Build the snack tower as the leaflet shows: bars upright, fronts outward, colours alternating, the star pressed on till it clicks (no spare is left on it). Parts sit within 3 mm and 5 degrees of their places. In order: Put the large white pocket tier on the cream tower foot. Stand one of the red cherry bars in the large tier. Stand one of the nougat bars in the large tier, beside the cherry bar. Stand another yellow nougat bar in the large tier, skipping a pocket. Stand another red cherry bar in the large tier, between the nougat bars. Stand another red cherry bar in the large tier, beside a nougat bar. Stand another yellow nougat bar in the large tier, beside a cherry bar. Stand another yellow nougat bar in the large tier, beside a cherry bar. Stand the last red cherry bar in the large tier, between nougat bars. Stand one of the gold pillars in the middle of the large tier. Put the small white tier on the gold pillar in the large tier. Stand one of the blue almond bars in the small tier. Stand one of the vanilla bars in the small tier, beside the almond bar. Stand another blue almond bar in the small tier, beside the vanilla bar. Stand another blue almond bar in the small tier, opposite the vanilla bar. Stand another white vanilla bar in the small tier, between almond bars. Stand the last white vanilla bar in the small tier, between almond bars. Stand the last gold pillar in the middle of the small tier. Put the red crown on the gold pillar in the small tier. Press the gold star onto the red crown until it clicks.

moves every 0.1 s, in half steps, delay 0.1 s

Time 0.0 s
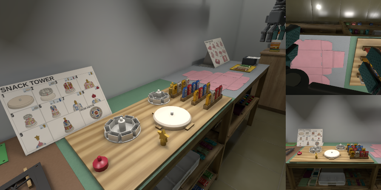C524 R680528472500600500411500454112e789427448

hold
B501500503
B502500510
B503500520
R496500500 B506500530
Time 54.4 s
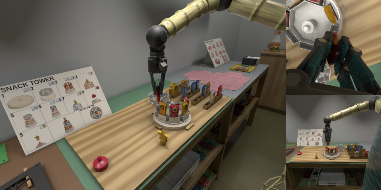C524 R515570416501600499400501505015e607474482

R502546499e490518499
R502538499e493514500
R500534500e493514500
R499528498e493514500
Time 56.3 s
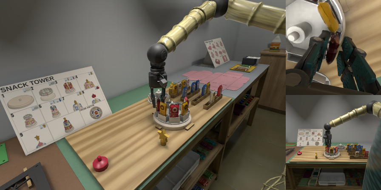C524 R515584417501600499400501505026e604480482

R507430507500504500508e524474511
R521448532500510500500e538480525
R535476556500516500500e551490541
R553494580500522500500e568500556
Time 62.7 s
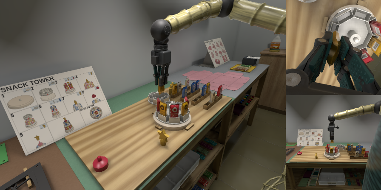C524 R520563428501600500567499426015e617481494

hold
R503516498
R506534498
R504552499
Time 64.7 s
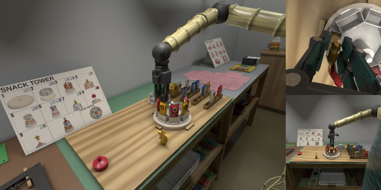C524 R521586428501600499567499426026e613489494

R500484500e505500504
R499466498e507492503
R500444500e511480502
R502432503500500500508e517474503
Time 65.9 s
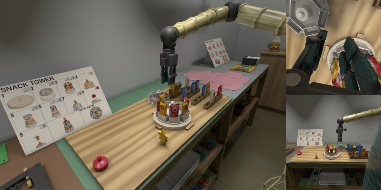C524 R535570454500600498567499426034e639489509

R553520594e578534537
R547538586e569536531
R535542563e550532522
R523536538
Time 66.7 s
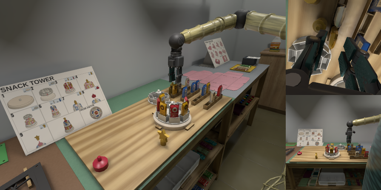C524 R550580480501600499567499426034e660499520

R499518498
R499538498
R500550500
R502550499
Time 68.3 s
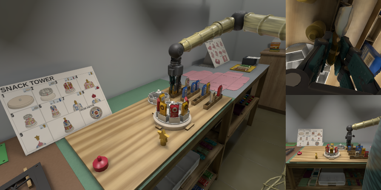C524 R550594480501600499568499426015e657502519

R500484500
R501466497e508498502
R501438497e517492503
R499414498e512482499
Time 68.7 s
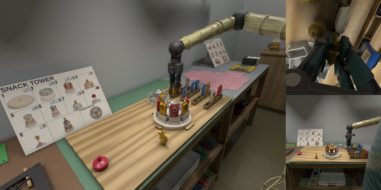C524 R550589480501600499568499426015e658501519

R499402496500498500500e513474498
R499402488500492500500e507472496
R498418468502474499500e493474493
R494440444502454499500
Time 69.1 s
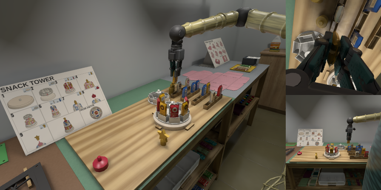C524 R549568478500600499572499430015e662497519

R491468422500436500500
R490488406500424500500
R494498401499420498500e449488481
R493500399499416498500
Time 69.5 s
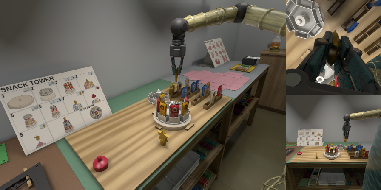C524 R548562460500600500597500474015e655491516

R491500400498416501500
R491500400498418501500e445486474
R492500405498422501500e443492473
R491500415498428501500e449492474
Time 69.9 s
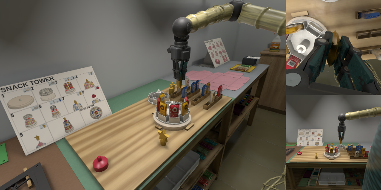C524 R546562439501600500593499537015e642487511

R495502438497448499500e463496481
R499502462497468499500
R501502483498486501500
R499500496500496500500
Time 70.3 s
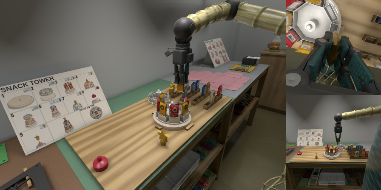C524 R545562427501600499575500567015e633486506

hold
hold
R503516501
R504536502
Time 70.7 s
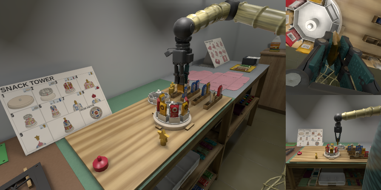C524 R545563427501600499574500567015e633486506

R501554502
R500564500e491528504
R502560499e489528502
R500546500e495518503
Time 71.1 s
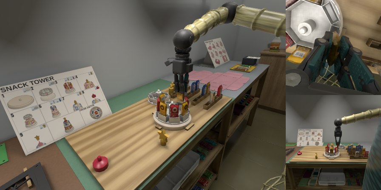C524 R545575427501600499574499567015e631490506

R502538499e494516502
R501534497
R501528497
R500520500
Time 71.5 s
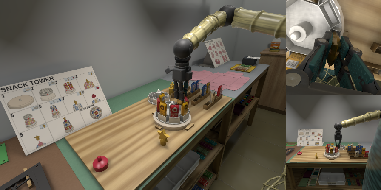C524 R545584427501600499574500567015e629494506

R500510500
hold
hold
R500500500
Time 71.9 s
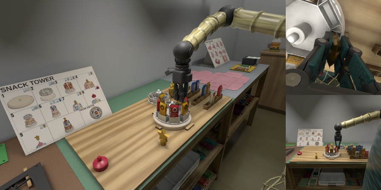C524 R545586427501600500574500567015e629494506

hold
hold
hold
R499500498500500500511
hold
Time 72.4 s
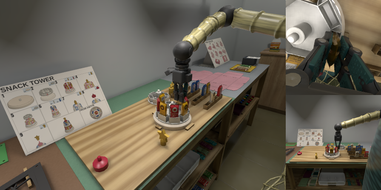C524 R545586427501600499574500567015e629494506

hold
hold
R502492499
R502478499
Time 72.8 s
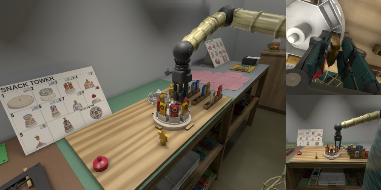C524 R545586427501600499574500567026e629494506

R502458499
R503436501500502500500
R514432507500508500508e527480508
R538456518500524500500e546494522
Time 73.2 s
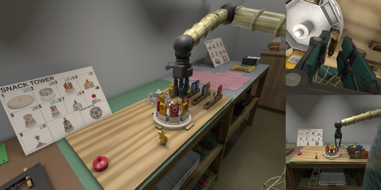C524 R545577427501600499575500567026e631490506

R564480532500540500500e567506532
R587494548502556499500e591516543
R602498552501566497500e609528548
R607498554499568498500e619540546
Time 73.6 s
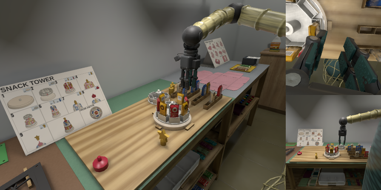C524 R559571434500600499591500542034e646491513

R609500555502570499500
R608500558501570497500
R606500555501570497500
R605500553501568497500
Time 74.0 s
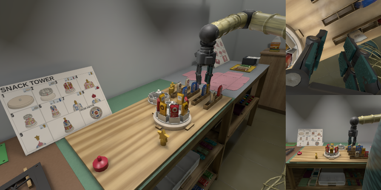C524 R582570447500600499600500491034e675502523

R602506552501566497500
R598520550501564497500
R590534546501558497500
R566540535502542496500
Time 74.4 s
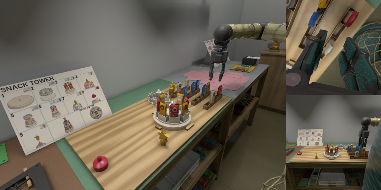C524 R605572458500600499582499443034e705523525

R540536521503526498500
R517522508502514499500
hold
hold
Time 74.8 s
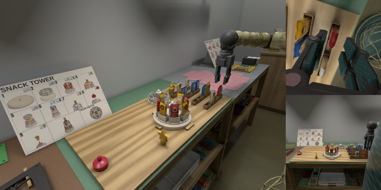C524 R615580463500600499567499426034e719535522

hold
R500520500
R500540500
R502552499
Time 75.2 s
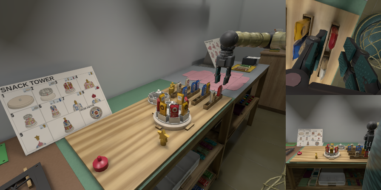C524 R615582464500600499567499426034e720535522

R500552500
R500540500
R501526497
R501512497
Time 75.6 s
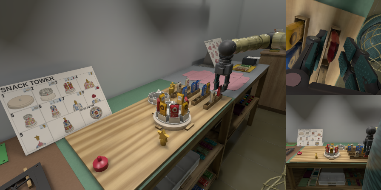C524 R615592464501600499567499426034e720536522

R501504497500500500474
R500500500
hold
hold
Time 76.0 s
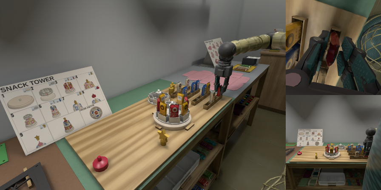C524 R616594464501600499567499426016e720535522

R499496498
R499482498
R499464498500498500500
R492436496500492500500
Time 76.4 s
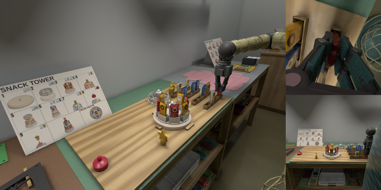C524 R615593464501600499567499426015e720536522

R477410491500482500500
R449396481502460499500
R422396470502438499500
R405408462499422498500
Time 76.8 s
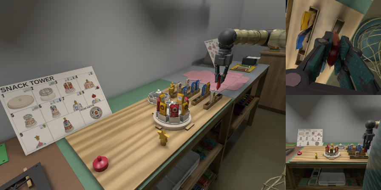C524 R610574462500600499579500438015e711528524

R396426459499414498500
R396458459498414501500e380408489
R395484457499412503500e385428482
R393498458499412503500e385436475
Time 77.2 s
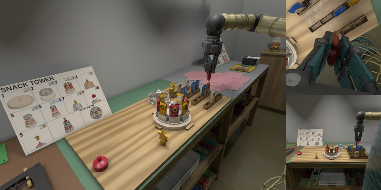C524 R588559453502600500600498496015e684504524

R392500461499412503500e389446470
R394500460498412501500e395460469
R396500459497414502500e395468461
R394502460498414504500e397474458
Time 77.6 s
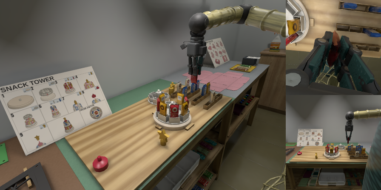C524 R564558444502600500580498560015e658491517

R396502459499414503500e402482457
R405504462499420503500e413492459
R416508467499430503500e425498463
R443518480499452503500e450506475
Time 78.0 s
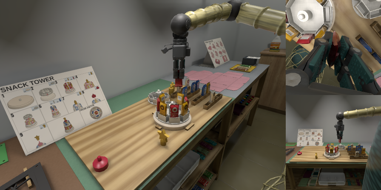C524 R542558436502600500529500596015e636487508

R470526491499474503500
R491520497
hold
hold
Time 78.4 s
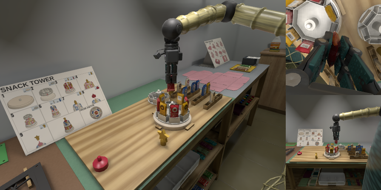C524 R533562433501600499505501600015e628488504

hold
R498516501
R498534501
R499554498
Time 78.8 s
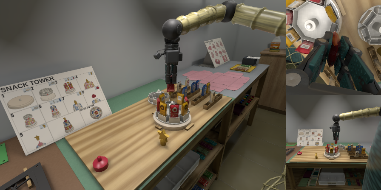C524 R533564433501600499505501600015e628488504

R499564498e489528502
R502558499e493528504
R502546499e494520502
R502538499
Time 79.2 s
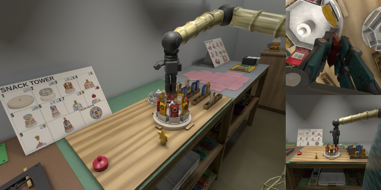C524 R533577433501600499505500600015e626493504

R500536500
R499528498
R502518499
R502508499
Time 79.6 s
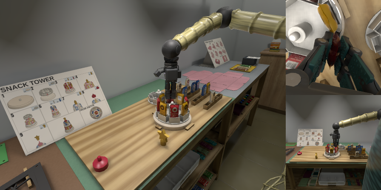C524 R533585433501600499505500600015e624496504

hold
hold
R499500498500500500511
hold
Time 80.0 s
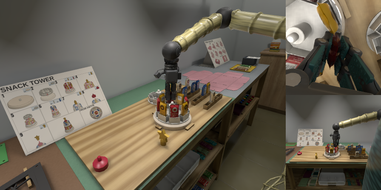C524 R533586433501600499505501600015e624496504

hold
hold
R502490499
R502472499
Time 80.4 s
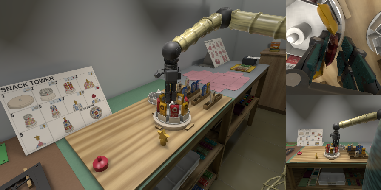C524 R533586433501600499505501600026e624496504

R501450502500502500500e508488502
R501430504500506500500e514480503
R503438515500522500522e521476506
R507464529502546499500e524488511
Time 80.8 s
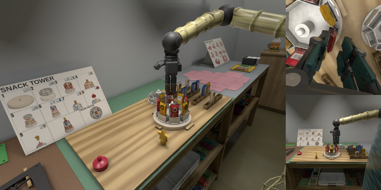C524 R533574434500600499510501600026e627493504

R510486544502566499500
R511496557500582500500
R513498563500590500500e540502521
R515498562502592499500e537506519
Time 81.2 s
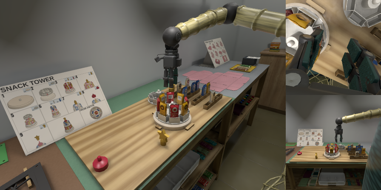C524 R536571444500600499560500580048e634491508

R512498562502592499500e539504520
R512500562500592500500e538504518
R515500562502592499500e537504516
R515498562502592499500e536502515
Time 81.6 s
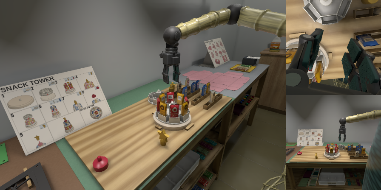C524 R539571459501600499598500522048e643492512

R514498561502592499500e536504515
R514500561503592501500e536506515
R514500561503592501500e535504513
R514498561500592500500e535506513
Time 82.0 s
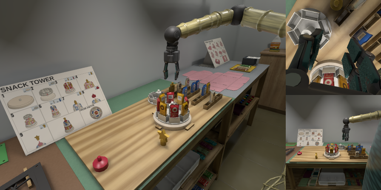C524 R542571473501600500588499452048e651493516

R513510559500590500500e529510512
R513534559502588499500e524516511
R510546548502572499500
R508544533500550500500
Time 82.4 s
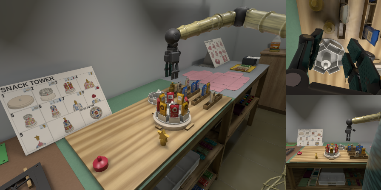C524 R545576486501600500538499408048e657496518

R504530517501528502500
hold
R502502499
hold
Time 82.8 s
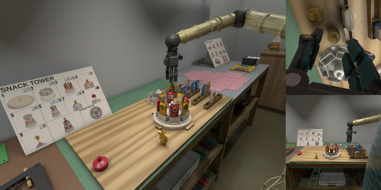C524 R546581489500600500521500402048e659498519

hold
R499514498
R499530496
R499546496
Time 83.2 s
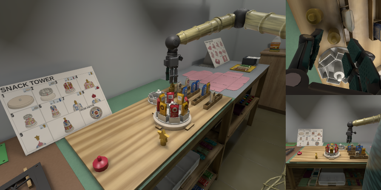C524 R546584489500600500521500402048e659498519

R499554498500502500500e488518501
R499550498
R502542499
R502530499
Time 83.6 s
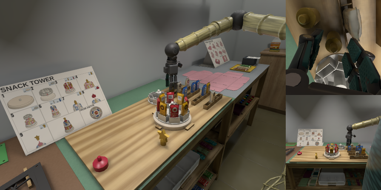C524 R545595489501600500521500402048e656501519

R501518497
R499508498
R500502500500500500468
hold
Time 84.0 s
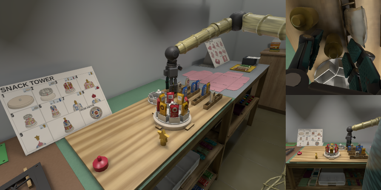C524 R545599489501600500521500402048e655502519

hold
hold
R501496497
R501482497
